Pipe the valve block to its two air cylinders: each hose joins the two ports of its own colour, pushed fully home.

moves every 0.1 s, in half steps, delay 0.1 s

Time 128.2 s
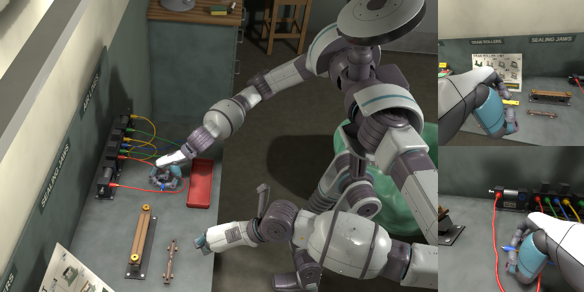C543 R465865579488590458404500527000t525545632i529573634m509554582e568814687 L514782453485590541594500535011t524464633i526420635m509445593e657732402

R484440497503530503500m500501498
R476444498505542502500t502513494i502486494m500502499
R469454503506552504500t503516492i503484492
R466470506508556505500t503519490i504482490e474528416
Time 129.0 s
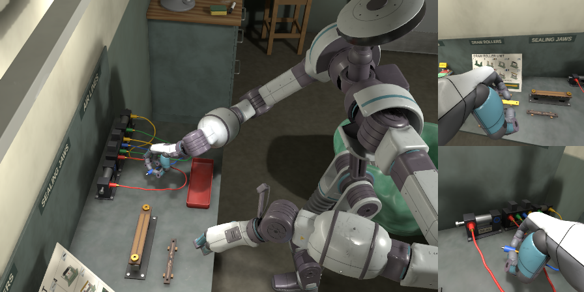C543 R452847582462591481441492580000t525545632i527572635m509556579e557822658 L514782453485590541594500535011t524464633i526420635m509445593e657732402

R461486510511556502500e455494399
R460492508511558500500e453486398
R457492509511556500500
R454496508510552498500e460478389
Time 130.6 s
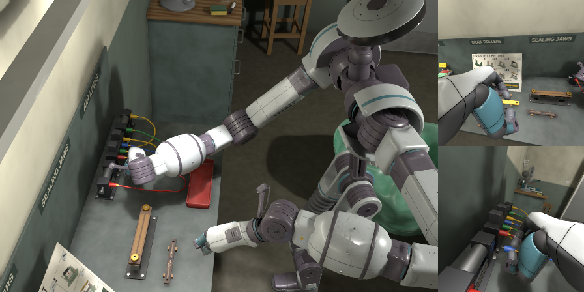C543 R430851588465590525514479597000t525545632i527572635m509557576e540812611 L514782453485590541594500535011t524464633i526420635m509445593e657732402

R498502501m500500501
hold
hold
hold
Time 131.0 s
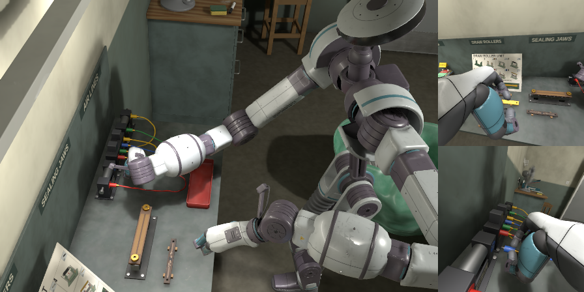C543 R430852588465590525514479597000t525544633i527572635m509557577e540812611 L514782453485590541594500535011t524464633i526420635m509445593e657732402

R492498496499498503500m500499501
R485498495499496504500
R483498495500496506500
R486498497501496504500
R489498498501498502500
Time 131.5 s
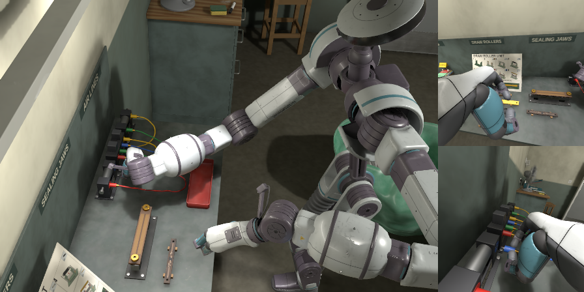C543 R427851588462589524512479597000t525544633i527572635m509556578e539812611 L514782453485590541594500535011t524464633i526420635m509445593e657732402

R489498500
R490500502
R492500501
hold
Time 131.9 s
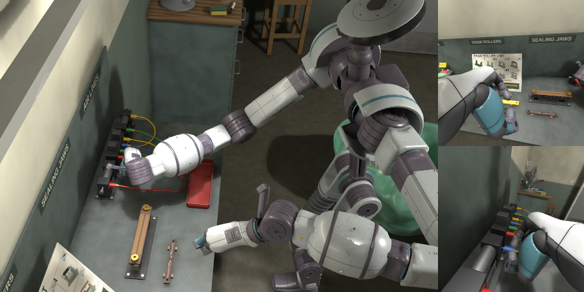C543 R425851588461589524512479597000t525544633i527572635m509556578e538810610 L514782453485590541594500535011t524464633i526420635m509445593e657732402

R496500499t503515493i503485492m500500501
Rt504518491i504483490
Rt504520489i504480488
Rt505524486i505477485
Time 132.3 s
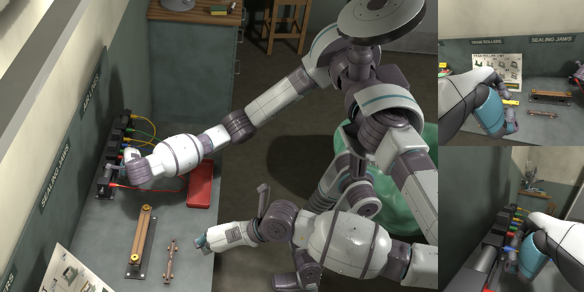C543 R425851588461589524512479597000t524545632i527572635m509556579e538810610 L515782453485590541594500535011t524464633i526420635m509445593e657732402

R493500498t505527483i506475482
R489500498
R486500497
R484502497t506526484i506474482
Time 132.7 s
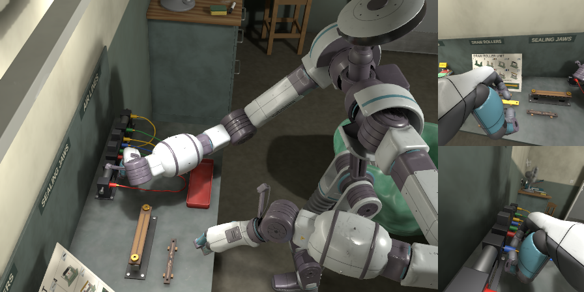C543 R424851587461589524512479597000t524545632i527572635m509556579e537810609 L515781453485590541594500535011t524464633i526420635m509445593e657732402

R482502496
R479502495t505526484i506474483
R477502496
R475502496500498500500
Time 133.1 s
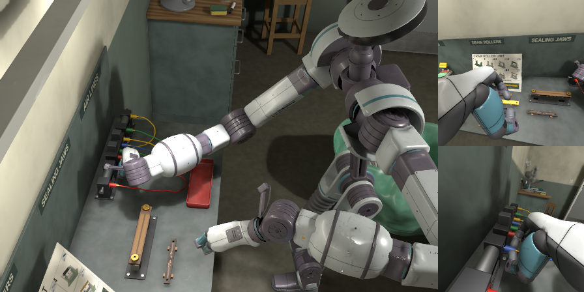C543 R423851587461589524513479597000t522546632i527573635m509556579e536808608 L515781453485590541594500535011t524464633i526420635m509445593e657732402

hold
hold
hold
R490502495t505519489i504479487
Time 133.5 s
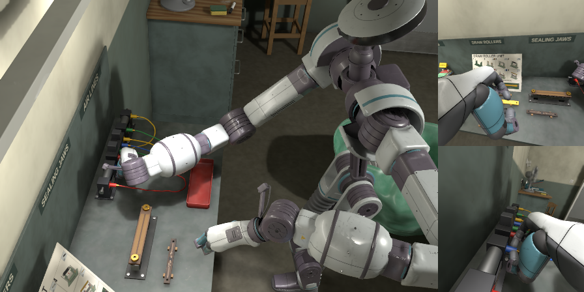C543 R422851587461589524512479597000t521546632i527573635m509556579e536808607 L515781453485590541594500535011t524464633i526420635m509445593e657732402

R492502496t502507497i502492497
R494500496t500499500i500499500
R495500498i499500500
R497504499t500498500i499500500
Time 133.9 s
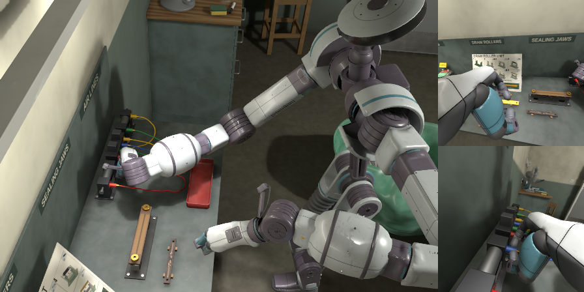C543 R421851587461589524512479597000t522546632i527575636m509556579e536808608 L515782453485590541594500535011t524464633i526420635m509445593e657731402

Ri500500499
Rt500496500i500502499
Rt500493500i499506499m500499504
R499502498t501493501i499507500m500500507
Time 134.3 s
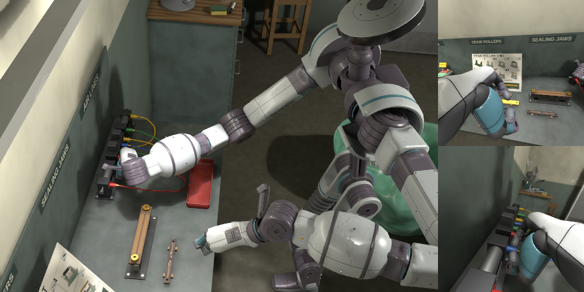C543 R422851587461589524512479597003t522543632i527577635m509556579e536808608 L515782453485590541594500535011t524464633i526420635m509445593e657731402

Rt502495501m500500507
R502496499t502497501i500501500m500500508
R516486496t502495501i500502500m500500506
R530474494t501492502i500505500m500499505
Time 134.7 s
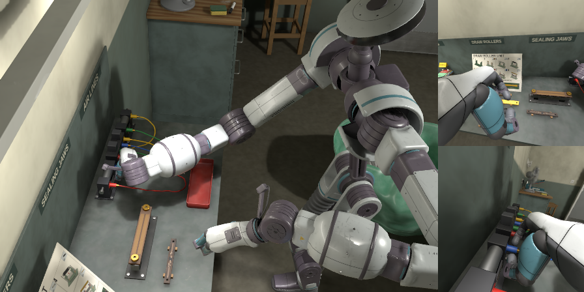C543 R423850587461589524512479597013t524536633i526583635m509555590e537809608 L514782453485590541594500535011t524464633i526420635m509445593e657732402

R538466493t500490501i499509500
R542460498498498501500t500490501i499509501m500500502e514522533
R551448511496492499500i499506501e532538542
R559438528494488500500e559560534
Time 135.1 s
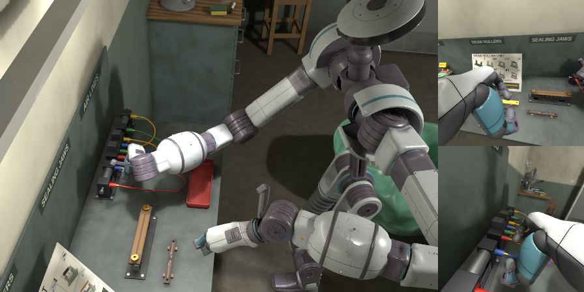C543 R432841586460589521509481598029t524524634i525593636m509554593e542815615 L514782453485590541594500535011t524464633i526420635m509445593e657732402

R566428540490486502500e575566524
R568424546490484502500e574560522
R566420548490482502500e567548520
R568426548492482501500e560542514
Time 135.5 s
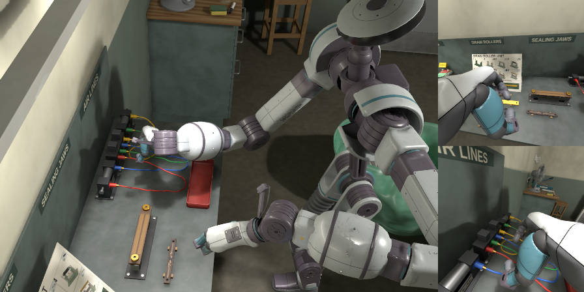C543 R444827593457590510498488599030t524523635i525593636m509555593e553825619 L515781453485590541594500535011t524464633i526420635m509445593e657732402

R568426548492484501500e555536506
R566426546491484499500e549530495
R561430544491484499500e541522483
R554438538491486499500e534516475
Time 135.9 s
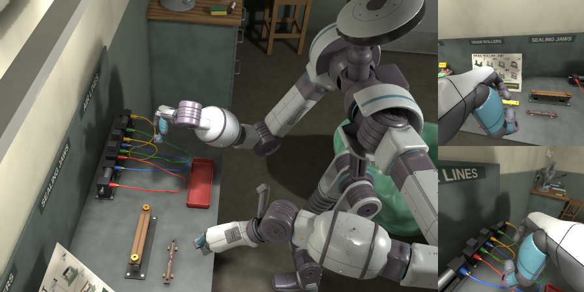C543 R459811602456590497485496599031t524523635i525593636m509555593e565833620 L514782453485590541594500535011t524464633i526420635m509445593e657732402

R542454527496490499500e523510475
R526468520497494499500e512504481
R512486510e506502487
hold
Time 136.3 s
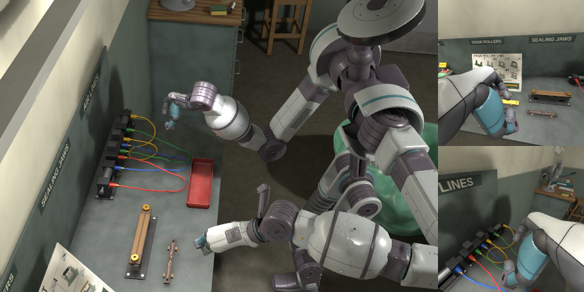C543 R467802607457590490478500597031t524523635i525593636m509555593e571835615 L514782453485590541594500535011t524464633i526420635m509445593e657732402

hold
hold
hold
hold
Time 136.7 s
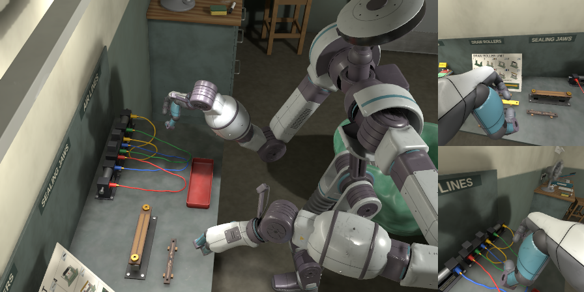C543 R467802607457590490478500598031t524523635i525593636m509555593e571835615 L514782453485590541594500535011t524464633i526420635m509445593e657732402

hold
hold
hold
hold
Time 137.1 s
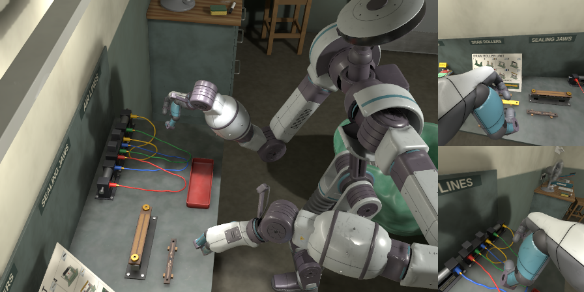C543 R467802607457590490478500598031t524523635i525593636m509555593e571835615 L514782453485590541594500535011t524464633i526420635m509445593e657732402

hold
hold
hold
hold
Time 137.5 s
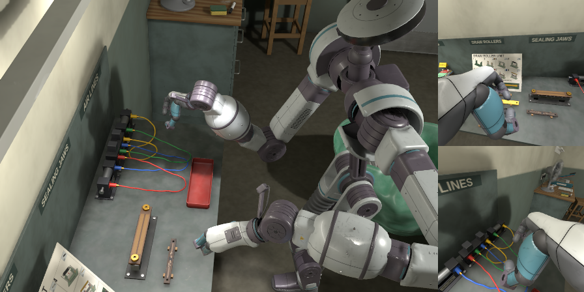C543 R467802607457590490478500598031t524523635i525593636m509555593e571835615 L514782453485590541594500535011t524464633i526420635m509445593e657732402

done
